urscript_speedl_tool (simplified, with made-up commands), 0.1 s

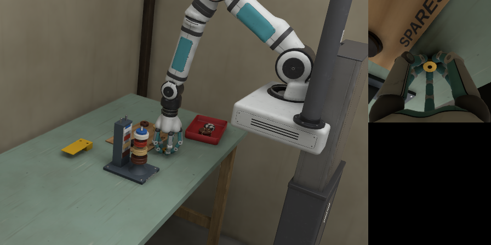R 19 771 1448, 0 100 0, 76 0 -65, 29, tips 0 -21 147, 21 -7 147, 14 19 147, -14 19 147, -21 -7 147. Camera 789, 5 41 91, 99 -12 0

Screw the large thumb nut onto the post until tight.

speedl(in_tool([0.001, 0.003, -0.003, 0.00, 0.01, -0.18]), a=5)
rq_move(234)
set_thumb([0.000, -0.015, -0.004])
set_index([0.000, 0.000, 0.000])
set_middle([0.011, 0.007, -0.002])
set_ring([-0.009, 0.005, -0.003])
set_little([0.000, 0.000, 0.000])
